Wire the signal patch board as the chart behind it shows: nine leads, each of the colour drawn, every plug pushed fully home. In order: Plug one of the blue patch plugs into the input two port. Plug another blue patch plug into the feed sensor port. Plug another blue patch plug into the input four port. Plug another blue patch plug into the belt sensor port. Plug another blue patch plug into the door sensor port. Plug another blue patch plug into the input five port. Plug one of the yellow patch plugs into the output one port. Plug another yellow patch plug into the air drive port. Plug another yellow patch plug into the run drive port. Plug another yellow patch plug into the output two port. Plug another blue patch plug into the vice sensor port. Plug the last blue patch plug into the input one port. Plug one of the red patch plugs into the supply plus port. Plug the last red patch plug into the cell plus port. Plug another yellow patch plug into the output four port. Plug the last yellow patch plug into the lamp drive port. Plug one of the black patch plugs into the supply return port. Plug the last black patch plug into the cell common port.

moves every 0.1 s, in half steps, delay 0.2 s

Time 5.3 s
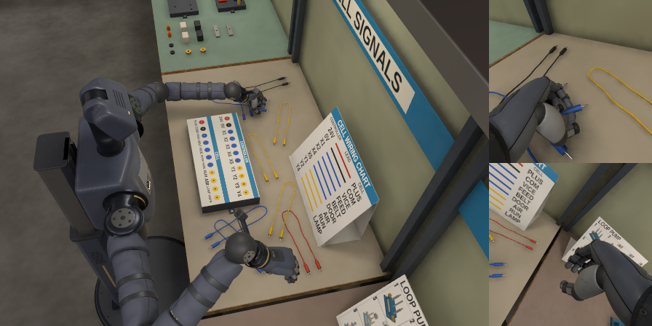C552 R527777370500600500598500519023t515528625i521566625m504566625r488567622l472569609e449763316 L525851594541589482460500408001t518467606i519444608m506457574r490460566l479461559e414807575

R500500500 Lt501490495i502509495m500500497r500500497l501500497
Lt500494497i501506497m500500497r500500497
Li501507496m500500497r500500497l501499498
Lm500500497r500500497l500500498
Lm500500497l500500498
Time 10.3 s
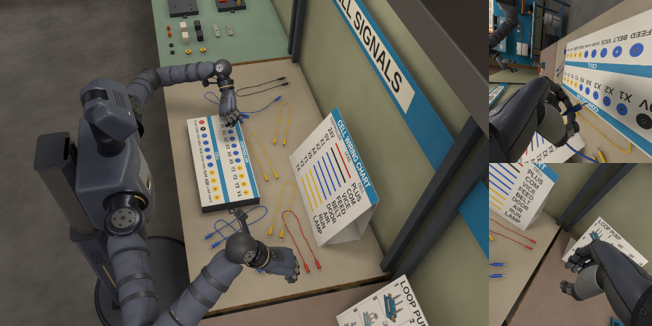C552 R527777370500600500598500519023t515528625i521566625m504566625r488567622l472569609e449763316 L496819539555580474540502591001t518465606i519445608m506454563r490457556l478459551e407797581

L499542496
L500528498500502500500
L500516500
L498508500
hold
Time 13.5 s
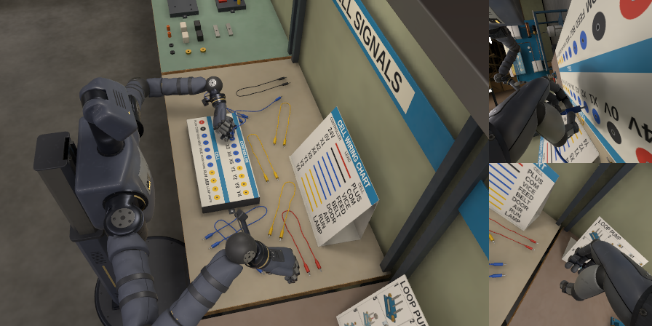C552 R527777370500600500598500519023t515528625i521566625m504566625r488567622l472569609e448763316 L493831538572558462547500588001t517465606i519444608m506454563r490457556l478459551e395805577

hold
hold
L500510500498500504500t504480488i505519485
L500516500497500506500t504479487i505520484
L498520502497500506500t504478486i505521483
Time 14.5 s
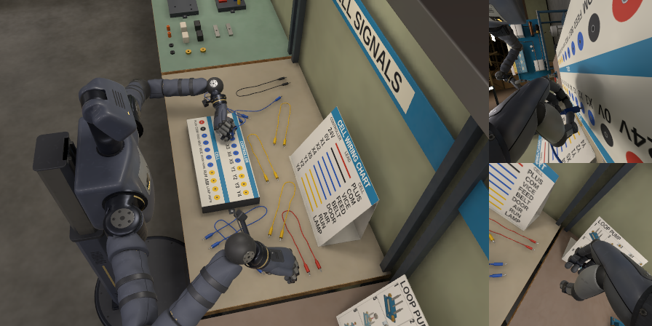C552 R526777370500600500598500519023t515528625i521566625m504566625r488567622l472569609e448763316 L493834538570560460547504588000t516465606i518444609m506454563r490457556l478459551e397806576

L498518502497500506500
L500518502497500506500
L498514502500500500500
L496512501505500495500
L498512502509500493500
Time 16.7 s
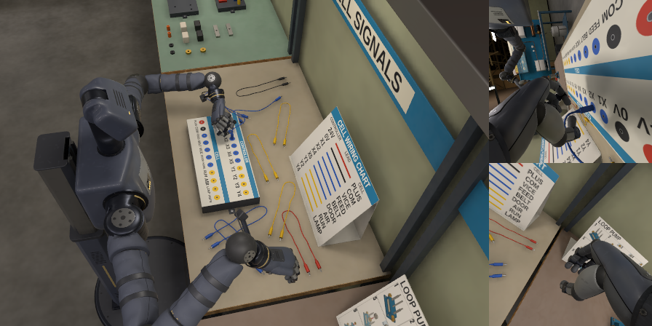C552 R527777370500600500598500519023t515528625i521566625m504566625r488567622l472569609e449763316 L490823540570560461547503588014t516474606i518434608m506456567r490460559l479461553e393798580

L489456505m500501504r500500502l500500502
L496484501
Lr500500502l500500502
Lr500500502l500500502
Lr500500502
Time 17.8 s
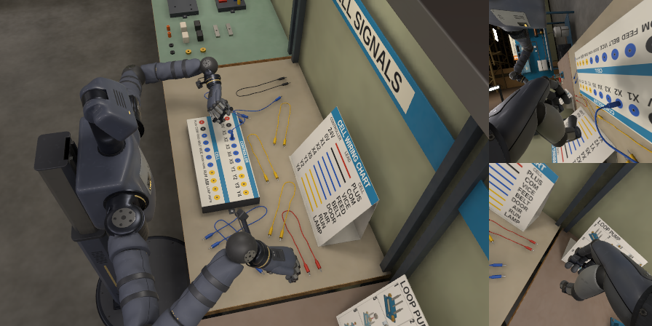C552 R530776371501600500598499519023t515528625i521566625m504566625r488567622l472569609e455763317 L491810542570560461547503588012t517473606i518433608m506456574r490460566l478461559e398793583

B525500501
hold
hold
hold
hold
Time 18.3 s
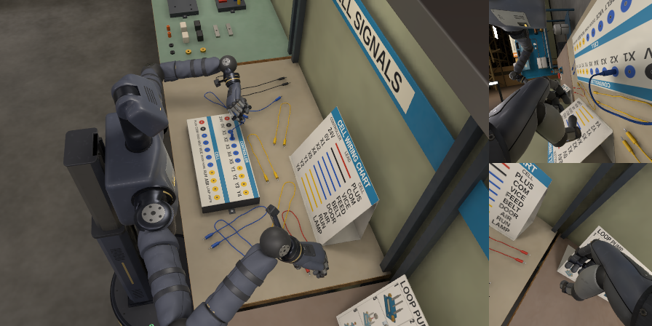C552 R545778374500600500598500519023t515528625i521566625m504566625r488567622l472569609e466763320 L505811545569560460547504588012t517473606i518433608m506456574r490460566l478461559e409793586

hold
hold
hold
hold
hold
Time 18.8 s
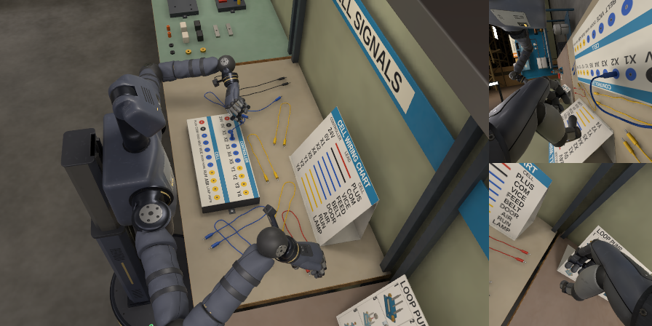C552 R544777374500600500598500519023t515528625i521566625m504566625r488567622l472569609e466763320 L505811545569560461547504588012t517473606i518433608m506456574r490460566l478461559e409793586

hold
L502470502
L503436506
L508414513494494499500e511468511
L511412522486488498500e505472509
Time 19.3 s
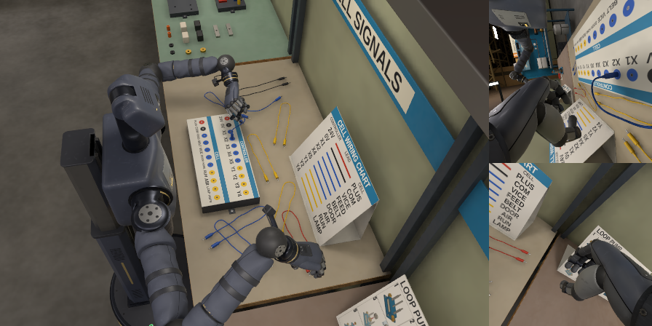C552 R544777374500600500598500519023t515528625i521566625m504566625r488567622l472569609e466763320 L505806545569560461547504588012t517473606i518433608m506456574r490460566l478461559e410790586

L515428526476476497500e488502499
L515450528464464496500
L515466528458460495500
L515472528459460493500
L515478528459460493500
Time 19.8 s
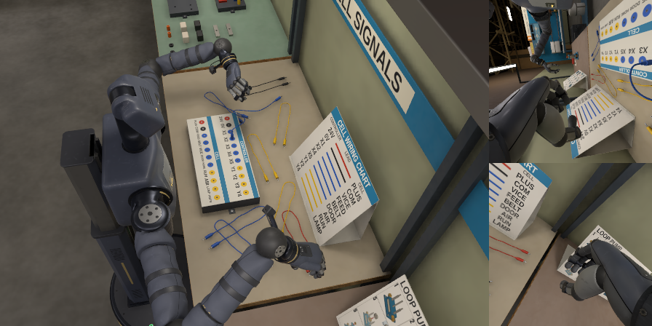C552 R544777374500600500598500519023t515528625i521566625m504566625r488567622l472569609e466763320 L509787552579551464527523593012t517473606i518433608m506456574r490460566l478461559e407794585

L515484526460458495500e470556466
L517486526460458495500e470548466
L515488526459460493500e474546465
L515490526459460493500
L517494524460460495500
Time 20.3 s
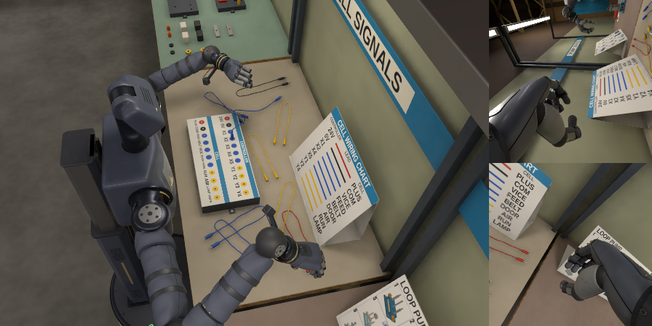C552 R544777374500600500598500519023t515528625i521566625m504566625r488567622l472569609e466763320 L514781560592536481494557582012t517473606i518433608m506456574r490460566l478461559e400809576

L517494524460460495500
L517496524459458493500
L517496524459458493500
L517498524460460495500
L519498525460460495500e484448532
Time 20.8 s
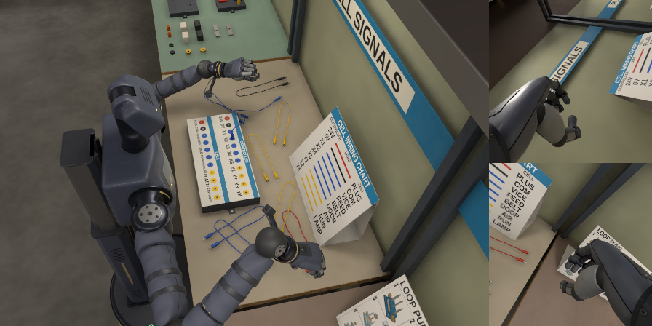C552 R544777374500600500598500519023t515528625i521566625m504566625r488567622l472569609e466763320 L519779568596528505473584546012t517473606i518433608m506456574r490460566l478461559e394815569

L519500525460458495500e501444538
L519502527460458495500e522456535
L519504527460458495500e541476527
L521504527460458495500
L521508527458458495500
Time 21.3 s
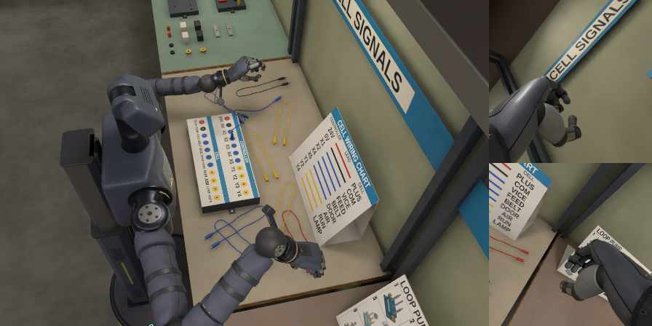C552 R544777374500600500598500519023t515528625i521566625m504566625r488567622l472569609e466763320 L523779576591530530468595500012t517473606i518433608m506456574r490460566l478461559e396804578

L519508527458458495500
L519510527460458497500e589554479
L519512527460460497500e599562464
L519512527460460497500e604556456
L519514527458460495500e607544451
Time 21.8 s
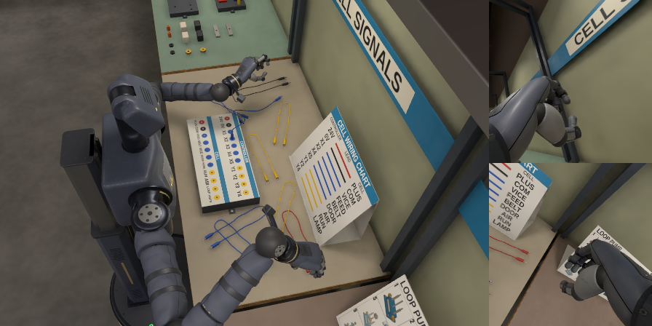C552 R544777374500600500598500519023t515528625i521566625m504566625r488567622l472569609e466763320 L528782584577542548482586453012t517473606i518433608m506456574r490460566l478461559e419815574

L521518527458458495500
L519522527460458497500
L519524527460460495500e598518438
L500500500500500500500
hold
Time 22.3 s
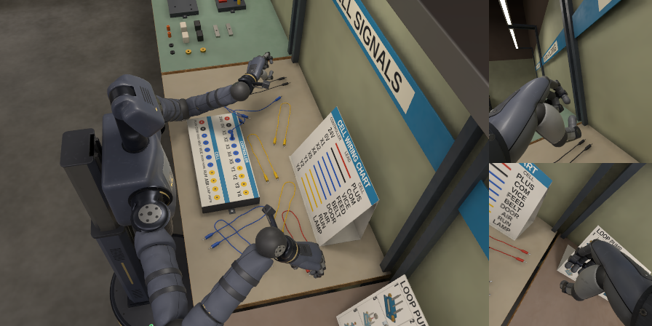C552 R544777374500600500598500519023t515528625i521566625m504566625r488567622l472569609e466763320 L532786591561558555505566425012t517473606i518433608m506456574r490460566l478461559e440822564

hold
hold
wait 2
R504494500e500494500 L504494500e500492502
R504480502e500480500 L504480500e500478502
R504464502e502464500 L502462502e498464502
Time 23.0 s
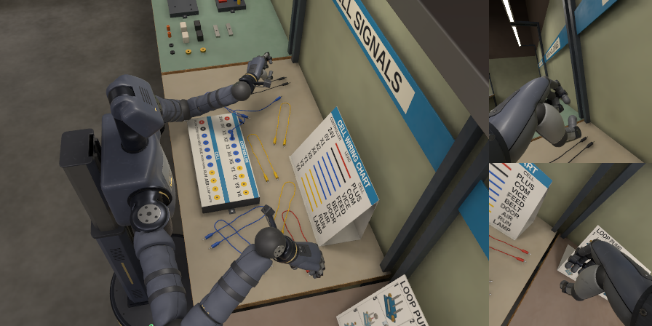C552 R544777374500600500598500519023t515528625i521566625m504566625r488567622l472569609e466762320 L532787590560558555505565425012t517473606i518433608m506456574r490460566l478461559e440821564

R498452500e504458500 L498452502e500456502
R496446500e506456503 L496446501e502454502
R498452502e504456500 L496452500e500456500
R502460502e498456500 L500462500e496458500
R502474500e494460497 L502476500e492466499
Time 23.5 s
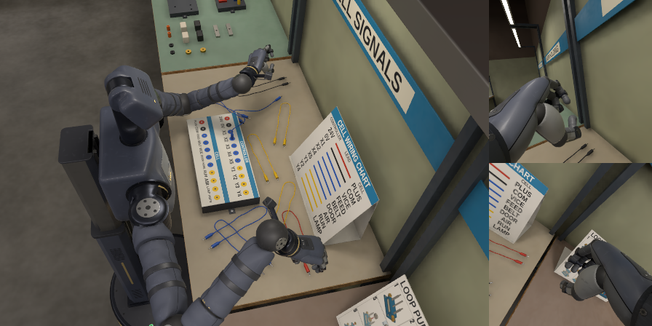C552 R544765374500600500598500519023t515528625i521566625m504566625r488567622l472569609e467751320 L532775591560558555505566425012t517473606i518433608m506456574r490460566l478461559e441810564

L500490500
hold
hold
hold
hold
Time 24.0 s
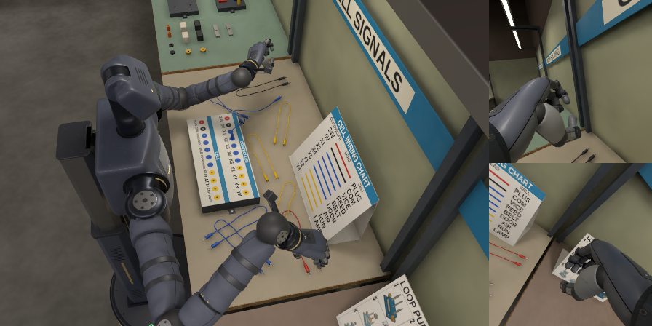C552 R544761374500600500598500519023t515528625i521566625m504566625r488567622l472569609e466746320 L532771591560558555505565425013t517473606i518433608m506456574r490460566l478461559e440806564

L502504502492492499500
L505512507482482498500
R500500498 L513530510474474497500e559520445
L516544516468470494500e569530418
L516558520464466496500e571522416
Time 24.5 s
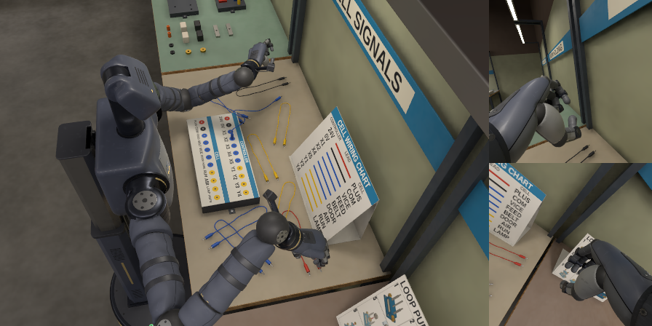C552 R544761374500600500598500519023t515528625i521566625m504566625r488567622l472569609e466746320 L533773592556562555513559420012t517473606i518433608m506456574r490460566l478461559e448808558

L515568526464462496500e570510422
L517576528464460496500e565498431
L517586526462462495500
R500500502 L517598526462464495500
L517608526464464496500e536480482
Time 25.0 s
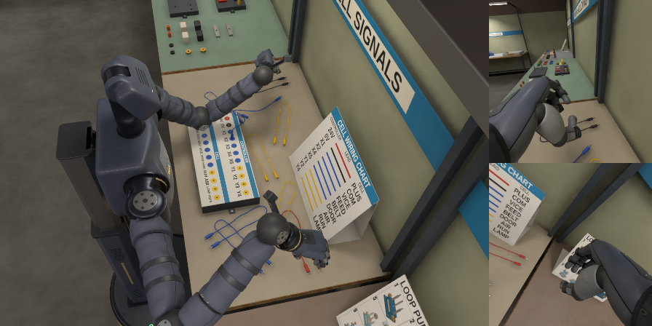C552 R544761374500600500598500519023t515528625i521566625m504566625r488567622l472569609e466746320 L537792598542578547543528414013t517473606i518433608m506456574r490460566l478461559e465810539

L513614522470470496500e523484495
L510616517476476497500e512490497
L504610513482482498500
L503598506488488499500
L502580502
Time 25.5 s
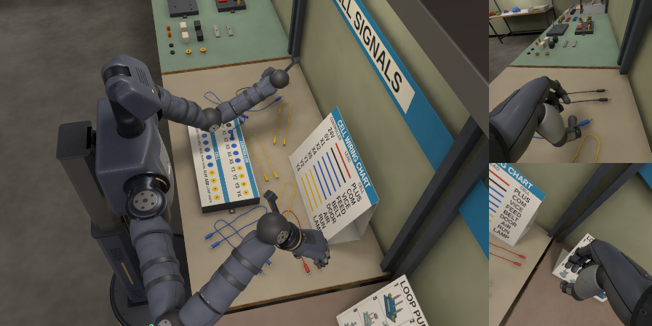C552 R544761374500600500598500519023t515528625i521566625m504566625r488567622l472569609e466746320 L540823603533588534567503426013t517473606i518433608m506456574r490460566l478461559e471806536

L500560500
L498532502
L500510502
hold
hold
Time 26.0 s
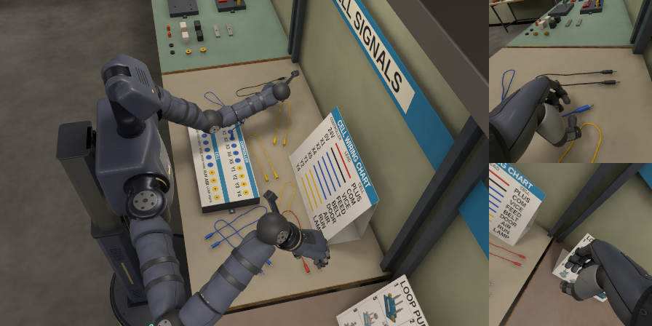C552 R544761374500600500598500519023t515528625i521566625m504566625r488567622l472569609e466746320 L541839604532589532569500428013t517473606i518433608m506456574r490460566l478461559e471807535

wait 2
L501510512
L503522525
L505532529498502498500
L505536525
L502538516
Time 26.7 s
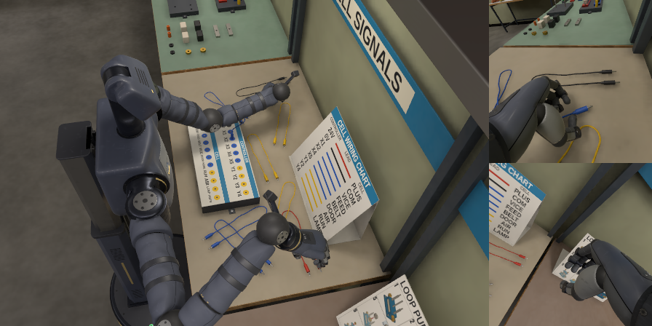C552 R544761374500600500598500519023t515528625i521566625m504566625r488567622l472569609e466746320 L541842607533589532569500428013t517473606i518433608m506456574r490460566l478461559e472805537

L501532508
L500526502
L500520500
hold
hold
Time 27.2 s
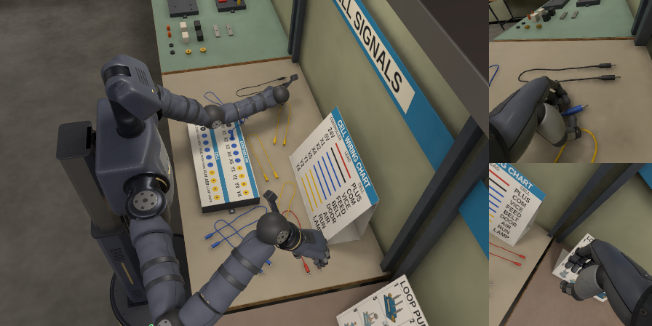C552 R544761374500600500598500519023t515528625i521566625m504566625r488567622l472569609e466746320 L542851610533589531569499427013t517473606i518433608m506456574r490460566l478461559e472804538

hold
Lt500497500i500503500
Lt500495500i500505500
hold
Li501505500
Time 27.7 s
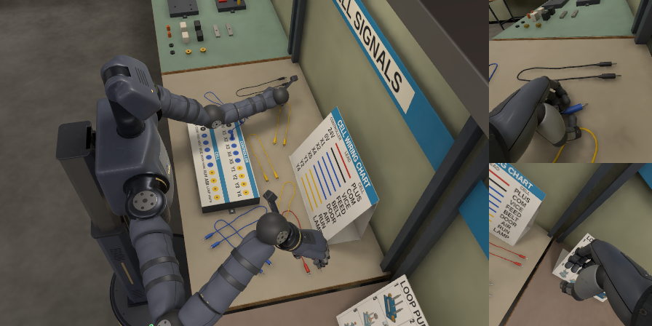C552 R544761374500600500598500519023t515528625i521566625m504566625r488567622l472569609e466746320 L542851610534589531569499427011t518471606i518435608m506456574r490460566l478461559e472804538

Li501505500
Lt499498500i500505500
Lt499497500i500505500
Lt499496500i500505500
Lt500498499i500503499
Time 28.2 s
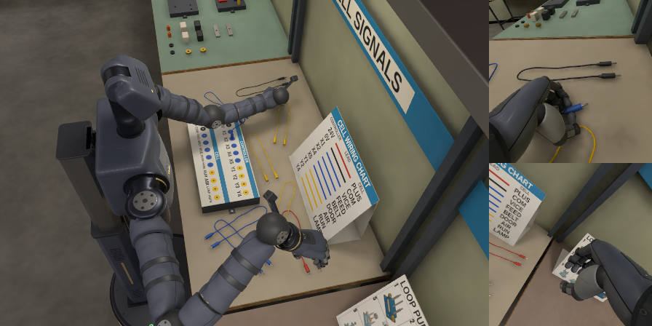C552 R544761374500600500598500519023t515528625i521566625m504566625r488567622l472569609e466746320 L542851610534589531569499427003t518467606i518442608m506456574r490460566l478461559e472804538

L500506500t501490495i502509494m500500498r500500498l501499498
Lt502484490i503515489m500500497r500500497
Lt502482490i504517489m500500497r500500497l501500497
Lt502482490m500500497r500500497l500500498
Lm500500497r500500497l500500498
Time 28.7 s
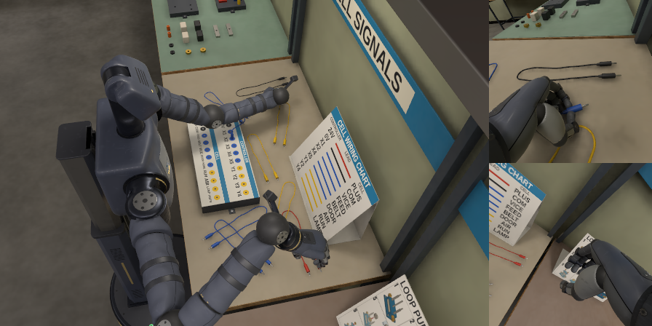C552 R544761374500600500598500519023t515528625i521566625m504566625r488567622l472569609e466746320 L542852610534589531569499427000t518465605i519444607m506456571r490460564l479460557e473804538

Li504517489m500500497r500500497l500500498
Lt502481489m500500497r500500497l500499498
hold
L498502500t502482490m500500497r500499497l500499498
L498476500
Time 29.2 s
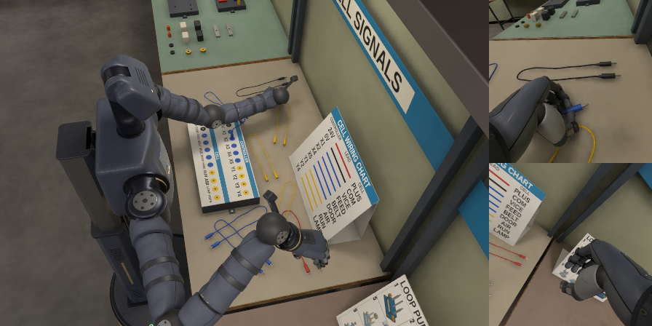C552 R544761374500600500598500519023t515528625i521566625m504566625r488567622l472569609e466746320 L542852610534589531569499427000t517465606i519444608m507456566r490460559l479459554e473804538

L498444498e494504503
L497410496t502487493i503513492m500499498r499499499l500499498e493502505
L493390493t501490495i502510494
L487380488t501489494i502511493r500499499
L480376483498498500500t502487493i503513492r500498499
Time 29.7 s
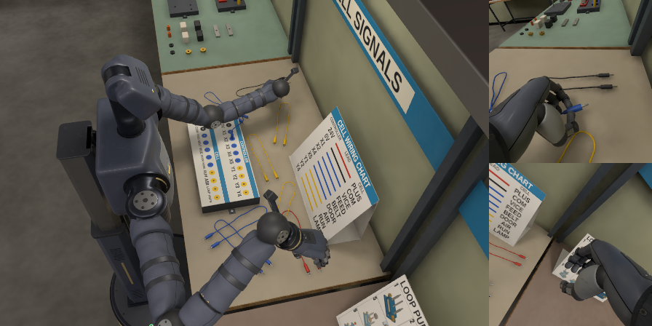C552 R544761374500600500598500519023t515528625i521566625m504566625r488567622l472569609e466746320 L541834609534589531569499427000t517465606i519444608m507455563r490459556l478458551e471804538

L471376476492490501500t502486492i502514491e517478506
L463382469484480500500t503484490i500515489e529464510
L458398463478474499500i503515490e539460495
L455412460474472499500e563452445
L451426456472470499500t502484491e582434403
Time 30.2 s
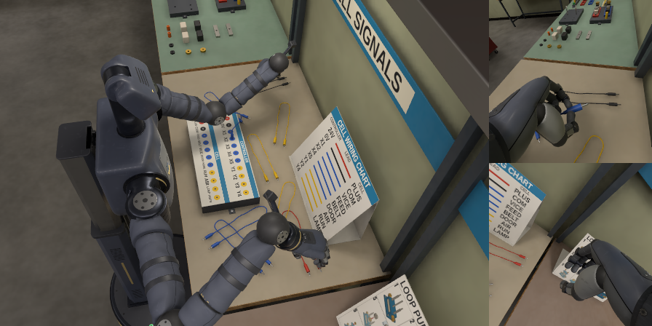C552 R544761374500600500598500519023t515528625i521566625m504566625r488567622l472569609e466746320 L532802602531592526577492437000t517465606i519445608m507455563r490457556l478458550e477798538

L444440447470466500500e582416389
L437452442468462500500e569404398
L435462442468462500500e555396416
L434472444468462502500e539398432
L434482444466464502500e527404447
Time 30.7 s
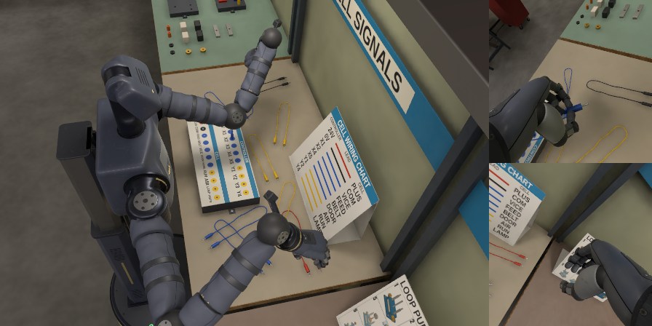C552 R544761374500600500598500519023t515528625i521566625m504566625r488567622l472569609e466746320 L516787587529595508592475469000t517465606i519444608m507455563r490457556l478458550e496776513

L434488444466464502500e519404460
L437494442466462502500e512408469
Re500500500 L437500442468462500500e505416476
L436506444468464500500e500424484
L436510446466464500500e498430498
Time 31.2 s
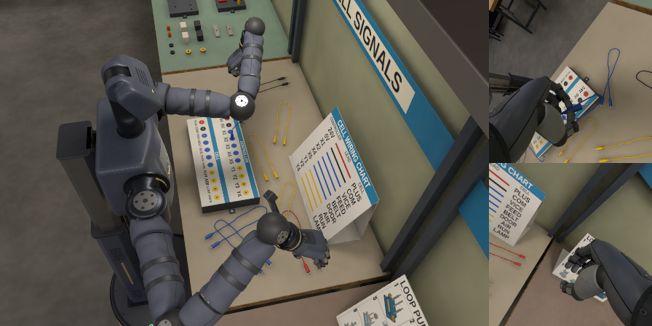C552 R544761374500600500598500519023t515528625i521566625m504566625r488567622l472569609e466746320 L499784571531594488595470510000t517465606i519444608m507455563r490457556l478458550e501751502

L436516448466464500500e497440508
L438524448466462500500e494438513
L438534448466462500500e491430523
L438544448466464500500e489436539
L440554450468464500500e487446555
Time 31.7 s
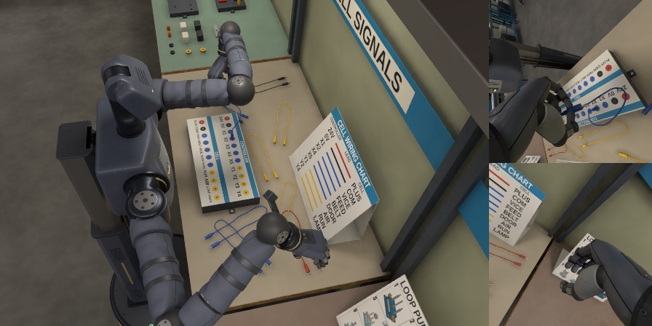C552 R544761374500600500598500519023t515528625i521566625m504566625r488567622l472569609e466747320 L482790556540587472583478551000t517465606i519444608m507455563r490457556l478458550e499733504

L443572455468464500500e484454581
L449594459468466500500e478468610
L460606465474472499500e473488624
L473608476484482500500e477518608
L486594486492490501500e489546571
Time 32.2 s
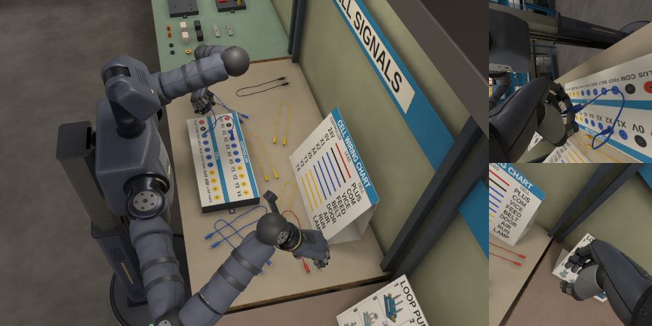C552 R544761374500600500598500519023t515528625i521566625m504566625r488567622l472569609e466746320 L468811544552577462562497578000t517465606i519444608m507455563r490457556l478458550e494723529

L493570493
L498544498
L498526498
L498514500500500500500t502488494i502512493
L498506502t502493497i501508496
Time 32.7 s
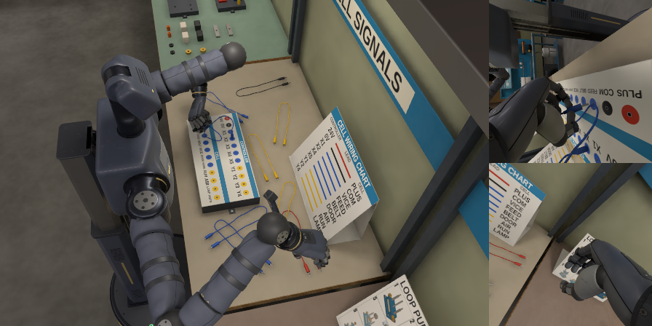C552 R544761374500600500598500519023t515528625i521566625m504566625r488567622l472569609e466746320 L466829541553575461559500581000t517465606i519444608m507455563r490457556l478458550e493734540

Li501507496
hold
hold
L503500490
L504500480
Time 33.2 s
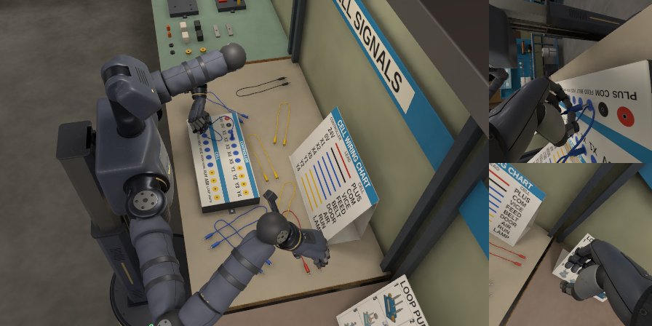C552 R544761374500600500598500519023t515528625i521566625m504566625r488567622l472569609e466746320 L466829542553575461559500581000t518465606i519444608m507455563r490457556l478458550e493734540

L505500476
L505500478
L504504486
L502508496
L500508500
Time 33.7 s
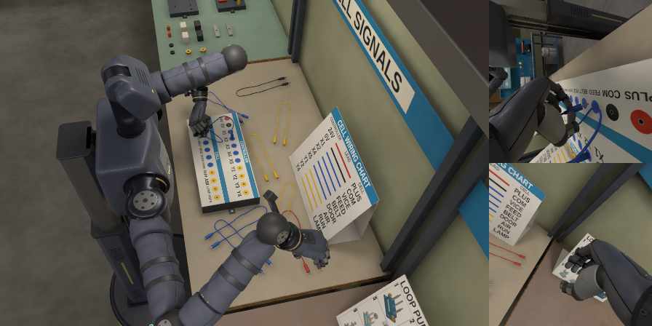C552 R544761374500600500598500519023t515528625i521566625m504566625r488567622l472569609e466746320 L467830536553575461559500581000t518465606i519444608m507455563r490457556l478458550e494733537

L500508502
L505506505
L509502509t501492496i502508495
L511502511t501490495i502510494
L511502511t501491496i502509495
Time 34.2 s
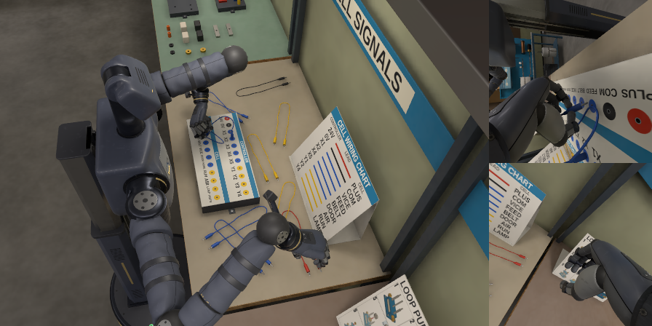C552 R544761374500600500598500519023t515528625i521566625m504566625r488567622l472569609e466746320 L468831537553575461559500581000t518465606i519444608m507455563r490457556l478458550e495735537

L513500512t500493497i501507496
L513500512
L511500509
L509500509
L505492505
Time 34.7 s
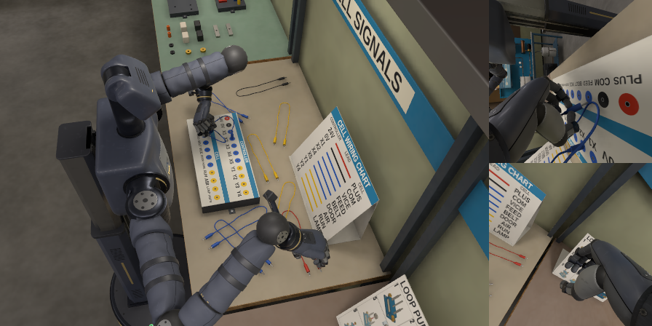C552 R544761374500600500598500519023t515528625i521566625m504566625r488567622l472569609e466746320 L471832540553575461559500581000t518465606i519444608m507455563r490457556l478458550e494735538

L500486500
L488490499
L480498502
L478502501
L482502502
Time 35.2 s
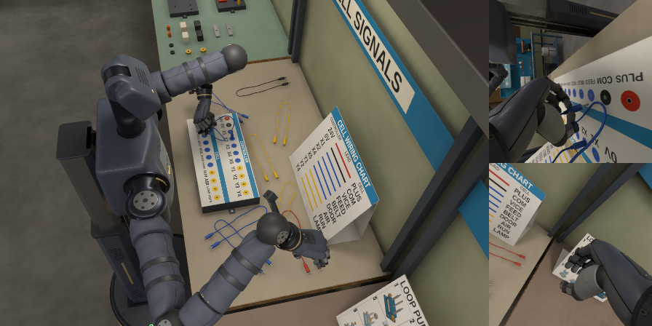C552 R544761374500600500598500519023t515528625i521566625m504566625r488567622l472569609e466746320 L470830541553575461559500581000t518465606i519444608m507455563r490457556l478458550e494733538

L488500503
L494500501
L496500500
hold
hold
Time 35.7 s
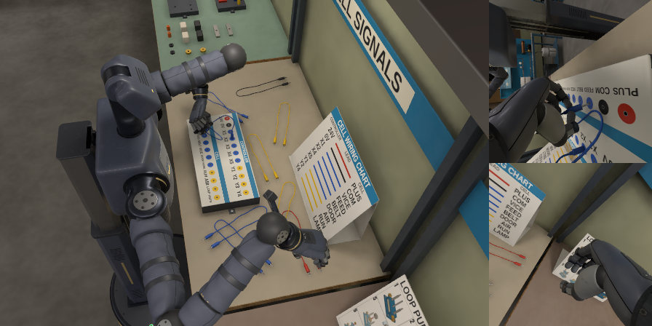C552 R544761374500600500598500519023t515528625i521566625m504566625r488567622l472569609e466746320 L467830541553575461559500581000t518465606i519444608m507455563r490457556l478458550e493734540

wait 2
L500502500
L500504496
L503506492
L505506491
L503506492
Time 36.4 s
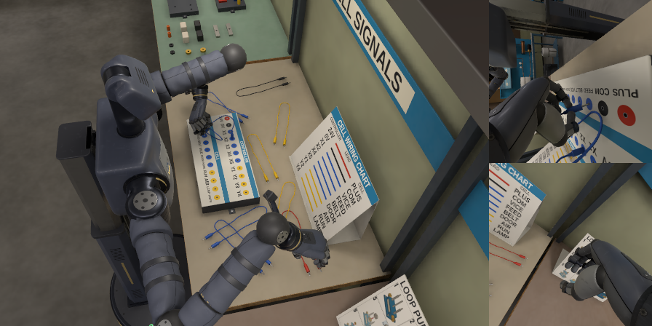C552 R544761374500600500598500519023t515528625i521566625m504566625r488567622l472569609e466746320 L467831540553575461559500581000t518465606i519444608m507455563r490457556l478458550e494735539

L503506492
L503506494
L502504500
L501504506498500498500
L497502508493500489500
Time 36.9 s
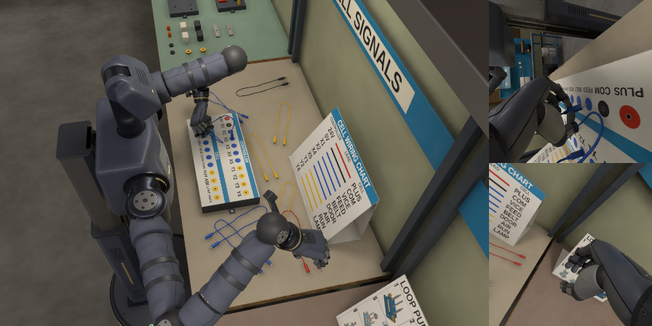C552 R544761374500600500598500519023t515528625i521566625m504566625r488567622l472569609e466746320 L468832539553575461559500581000t517465606i519444608m507455563r490457556l478458550e494735539

L493500507486500480500t502492496i502508495
L491498507483500476500t502493497i502508496
L491498509485500478500t502492496i502508495
L491498509490500487500
L489500509t501491496i501510494
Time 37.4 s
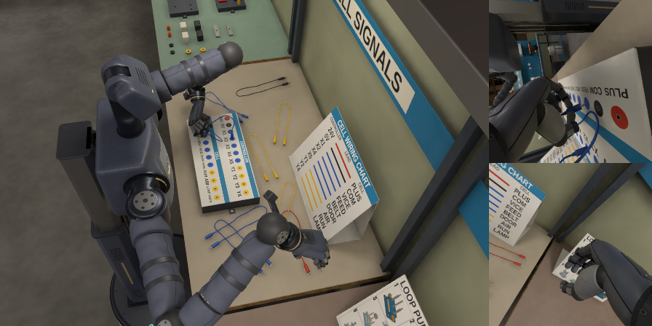C552 R544761374500600500598500519023t515528625i521566625m504566625r488567622l472569609e466746320 L467831540564561454559500581000t518465606i520444608m507455563r490457556l478458550e489739550

L489502509t502489494i501512492
L489502509t502487493i501514491
L495504507t503486492i502515490
L500504502t502490495i502511493
Lt502489495
